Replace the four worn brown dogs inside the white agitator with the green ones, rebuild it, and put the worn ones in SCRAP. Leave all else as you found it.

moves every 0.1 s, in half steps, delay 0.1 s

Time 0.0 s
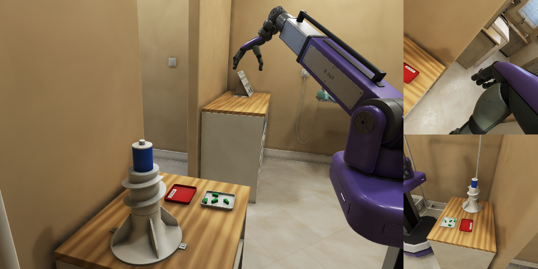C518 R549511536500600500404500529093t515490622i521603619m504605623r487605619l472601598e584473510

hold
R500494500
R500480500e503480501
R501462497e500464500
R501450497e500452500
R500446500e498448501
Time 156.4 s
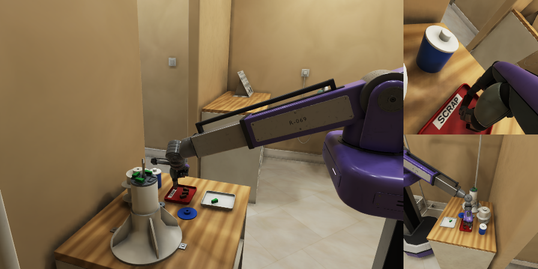C518 R474635495500600500504500600004t515529622i515565623m507532570r492528564l483531556e498574458

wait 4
R503510497
R505520496
R504522498
R503516501
hold
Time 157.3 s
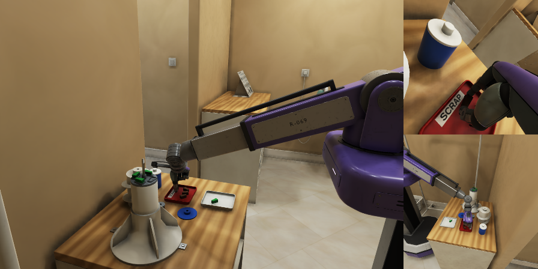C518 R474639495500600500504500600004t515529622i515565623m507532570r492528564l483531556e498578458

R502502499t501511497i501489498r500501499
Rt500504499i500496499r500500499
R500500500t500499500i500501500r500499500
Rr500499500
Rt500499500i500501500
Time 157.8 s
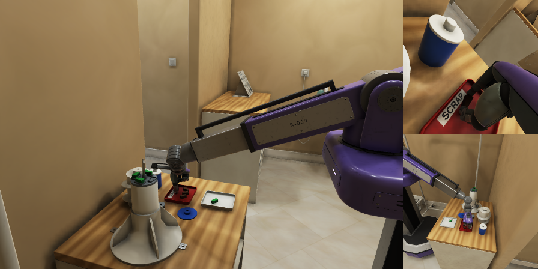C518 R474639495500600500504500600006t515528622i515566623m507532570r492528564l483531556e498579458

hold
Rt500497500i499503501
Rt500495500i499505501m500500503r500500503l500500502
Rt500496500i500504500m500501507r499502507l500499506
Rt500499500m500501509r499502507l500500510
Rm500503510r500501505l500500505
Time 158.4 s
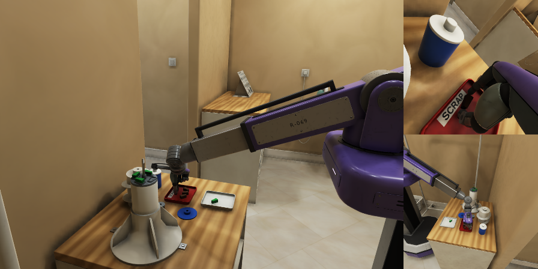C518 R474640495500600500504500600013t515523622i515571623m507532575r492529570l483531560e498579458

Rr500501503l499501508
R503494501t500503500m499503507r500502505l499502507
R504472498t500502500
R507450497500504500500t501506499i501496500m500501501r500501501l501501501
R525440487500516500500t500501500i500501500m500501501r500500501l501500501
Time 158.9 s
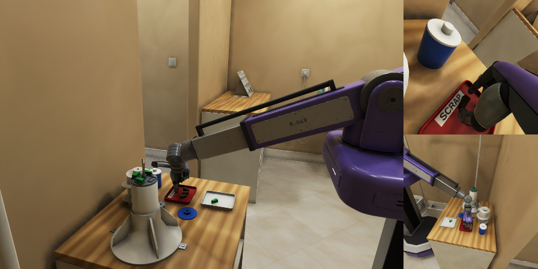C518 R475636495500600500504500600013t515525622i515571623m506536586r492531578l482532570e498577457

R547444477500528500500i500498500
R570464466500542500500t500504499i500497500m500499500r500500499l501500500
R587484459500552500500t500499500i500501500m500500501r499500500l500500501
R594498456499556498500t500499500i499500500
R596500455499558498500l500500501
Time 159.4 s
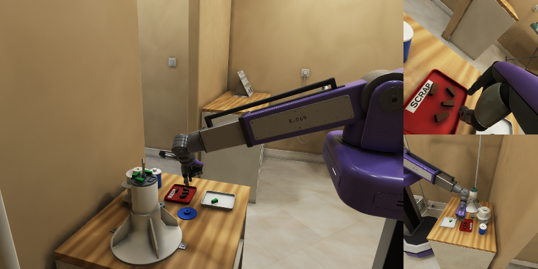C518 R491626487499600500537500593009t515528621i516569623m506536587r491531578l482532570e505567451

R592500455499558498500
R586502457499554498500
R570516466499544498500
R555530476499532498500
R531538486499520498500
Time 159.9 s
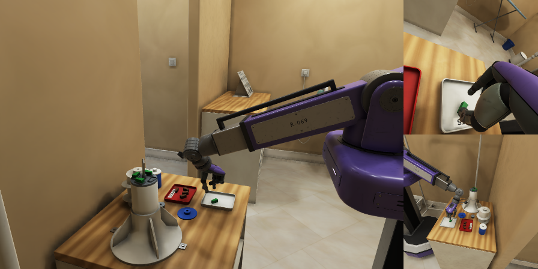C518 R512629476499600500575500567011t515527622i515569623m506536587r491531579l481532571e515567446

R513538494
R504524498
hold
hold
hold
R501508502498502501500
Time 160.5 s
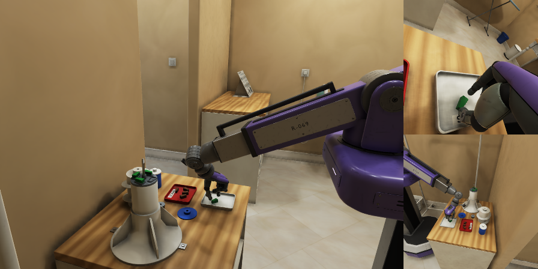C518 R515635475500600500578500562011t515527622i515569623m506536587r491531579l481532571e516573446

R501518502
R501522502500502500500
R501518502t500501500i500498500
R503510501t500505500i501495499
Ri501495499
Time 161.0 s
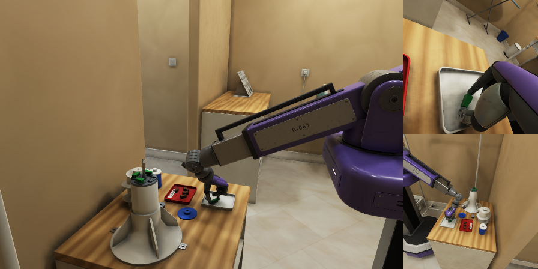C518 R515639475500600500579500561009t515528622i515567623m506536587r491531579l481532571e516577447

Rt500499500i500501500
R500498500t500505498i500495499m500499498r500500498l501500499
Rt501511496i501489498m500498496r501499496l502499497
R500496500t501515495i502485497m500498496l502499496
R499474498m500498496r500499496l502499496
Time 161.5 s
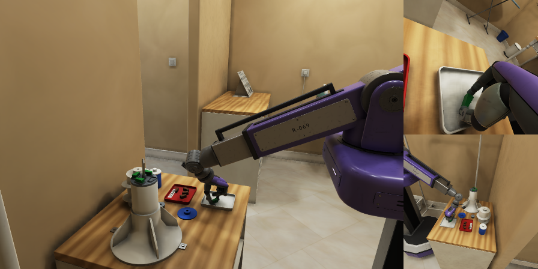C518 R515639475500600500579500561005t515530621i515566622m506535584r492531576l482531568e516577447

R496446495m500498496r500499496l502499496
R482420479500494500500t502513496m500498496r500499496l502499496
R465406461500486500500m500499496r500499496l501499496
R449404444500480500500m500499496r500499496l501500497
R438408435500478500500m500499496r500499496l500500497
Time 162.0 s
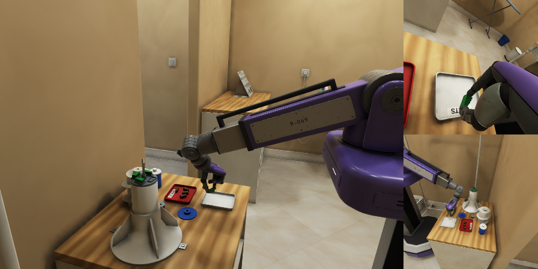C518 R510622469500600500575500566000t516534620i516560622m506533579r492529571l484530562e514564442

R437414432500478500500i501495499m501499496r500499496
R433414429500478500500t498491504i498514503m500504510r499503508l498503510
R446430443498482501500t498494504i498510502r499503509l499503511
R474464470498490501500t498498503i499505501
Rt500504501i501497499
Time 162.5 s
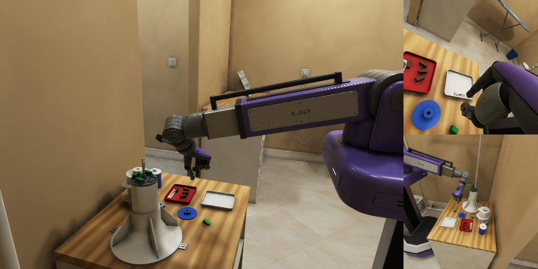C518 R494601453500600500562500578000t515535621i516563622m507536585r491531577l482532569e504546425

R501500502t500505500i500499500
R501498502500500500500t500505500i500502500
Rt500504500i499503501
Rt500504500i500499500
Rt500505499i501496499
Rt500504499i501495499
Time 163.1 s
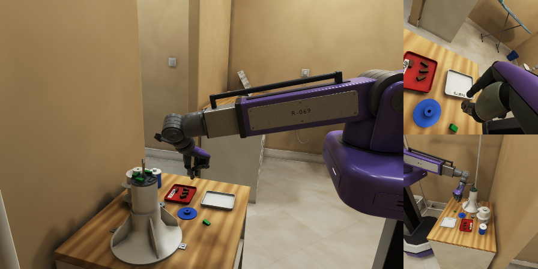C518 R494601453501600500562500579000t515540623i516561622m506537587r491532578l482532570e504545424

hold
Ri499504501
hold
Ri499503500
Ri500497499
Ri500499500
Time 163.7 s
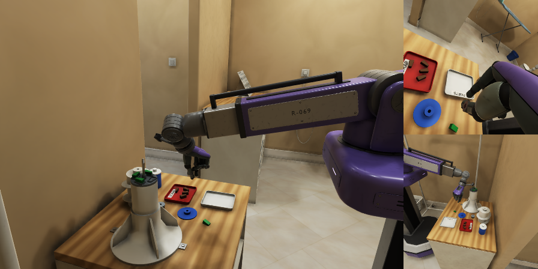C518 R494601453501600500562500579000t516540623i516563622m506537587r491532578l482532570e504545424

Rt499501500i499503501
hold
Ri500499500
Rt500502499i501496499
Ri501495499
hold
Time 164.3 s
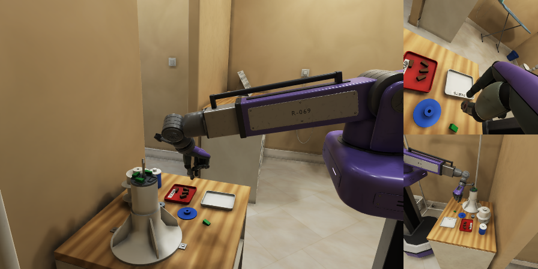C518 R494601453501600500562500579000t515539623i516560622m506537587r491532578l482532570e504545424

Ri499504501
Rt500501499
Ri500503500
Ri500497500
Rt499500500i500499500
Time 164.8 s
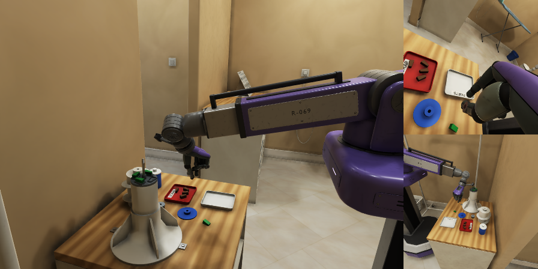C518 R494601453501600500562500579000t515539622i516562622m506537587r491532578l482532570e504545424

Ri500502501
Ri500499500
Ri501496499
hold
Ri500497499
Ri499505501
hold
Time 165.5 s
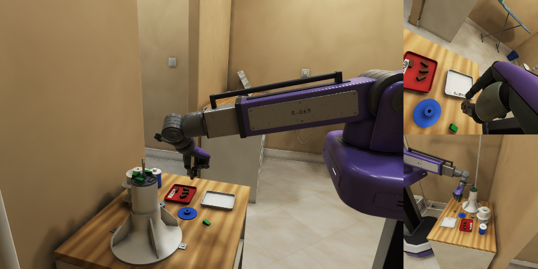C518 R494601453501600500562500579000t515539622i517558621m506537587r491532578l482532570e504545424

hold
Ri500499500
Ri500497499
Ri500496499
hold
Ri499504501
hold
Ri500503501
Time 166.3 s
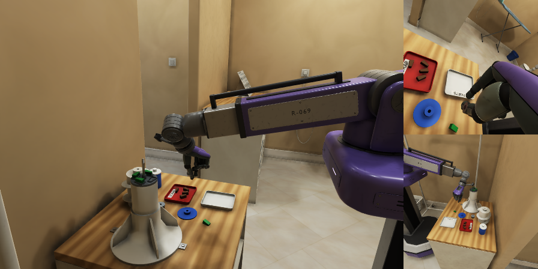C518 R494601453501600500562500579000t515539622i516562622m506537587r491532578l482532570e504545424

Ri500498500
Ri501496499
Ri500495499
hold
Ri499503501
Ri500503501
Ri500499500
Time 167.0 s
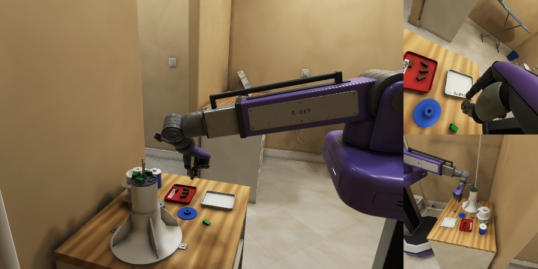C518 R494601453501600500562500579000t515539622i516561622m506537587r491532578l482532570e504545424

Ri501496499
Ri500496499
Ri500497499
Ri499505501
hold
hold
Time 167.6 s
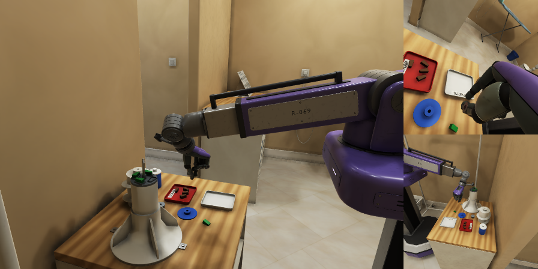C518 R494601453501600500562500579000t515539623i516560622m506537587r491532578l482532570e504545424

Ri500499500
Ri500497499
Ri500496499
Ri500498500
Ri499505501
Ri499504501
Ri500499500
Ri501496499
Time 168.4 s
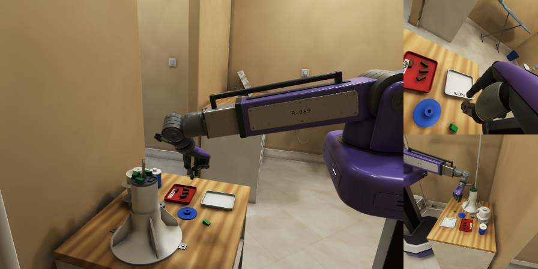C518 R494601453501600500562500579000t515539623i516562622m506537587r491532578l482532570e504545424

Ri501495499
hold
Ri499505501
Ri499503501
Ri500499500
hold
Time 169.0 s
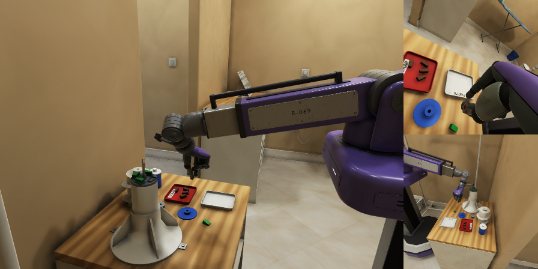C518 R494601453501600500562500579000t515539623i516561622m506537587r491532578l482532570e504545424

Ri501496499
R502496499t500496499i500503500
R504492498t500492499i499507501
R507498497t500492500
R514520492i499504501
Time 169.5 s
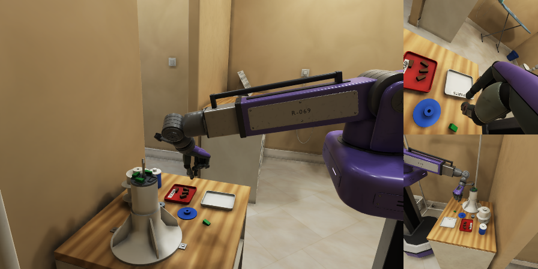C518 R494600452500600500562500579000t515535622i516561622m506536587r491532578l482532570e504544424

R519550485
R525574478
R532588473
R533594472
R532588473
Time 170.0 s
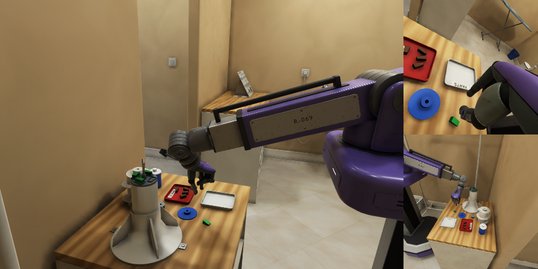C518 R500615448500600500562500579005t515530622i515565623m506536587r491532578l482532570e509556420

R527576477498502501500
R519558485
R511544491
R506528495
hold
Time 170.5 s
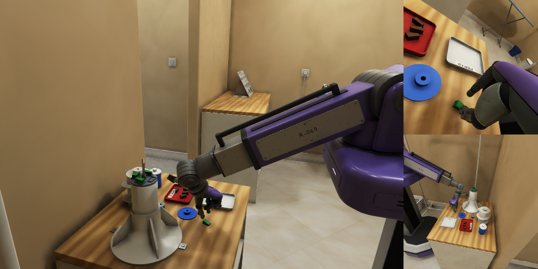C518 R506634442500600500563500578005t515530622i515565623m506536587r491532578l482532570e513572416

hold
R501498502
hold
hold
R501510502
R501520502
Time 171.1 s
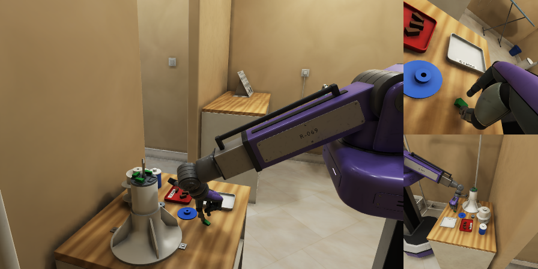C518 R506636442500600500563500578005t515530622i515565623m506536587r491532578l482532570e513574416

R501524502
R501522502
R501514502501498502500
hold
R501500502500500500500
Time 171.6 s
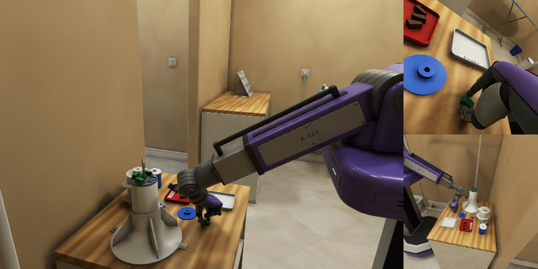C518 R506641442500600500562500579005t515530622i515565623m506536587r491532578l482532570e513578416

Rt500503500i500498500
Rt501506500i501495499
Rt501506500
Rt500506500
Rt500505500i499503501
